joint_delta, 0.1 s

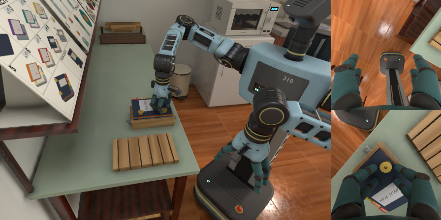R joints -40 112 36 114 -77 78 -162, 422 -327 890, 0 0 -100, 95 33 0, 35, tips 19 -25 131, 19 26 131, -19 25 131, -19 -25 131. L joints 99 30 -82 87 -83 103 -32, 500 114 982, 0 0 -100, 0 -100 0, 112, tips 19 66 131, 19 -66 131, -19 -66 131, -19 66 131. Torso joints 603. Base. Camera 900 213 1449, -53 -57 -62, -76 65 6

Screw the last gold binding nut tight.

R495503500497499495444500t500500500i500501500m500500500r500500500 B500500500
